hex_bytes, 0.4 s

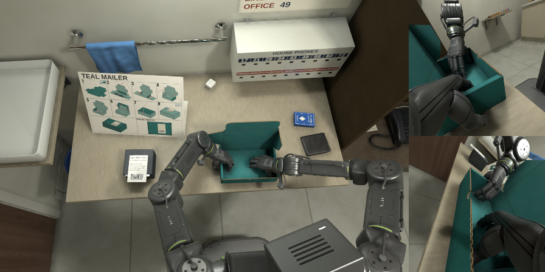R 238 1235 357, 4 100 -1, -88 4 48, 81, tips 14 -7 103, 18 89 104, 4 90 105, -11 90 102, -23 87 86. L 69 1232 363, 1 93 -36, -100 0 -3, 38, tips 13 -14 104, 18 -64 105, 3 -64 105, -10 -67 102, -24 -67 92. Base. Camera 2052, -1 92 39, 100 1 0

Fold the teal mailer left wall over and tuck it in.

7F58068078008008000007F080580180080080080080080080080080080080080087981E6B28066E280389B8008008008008008008008008007FB81F7FF800800800800800800
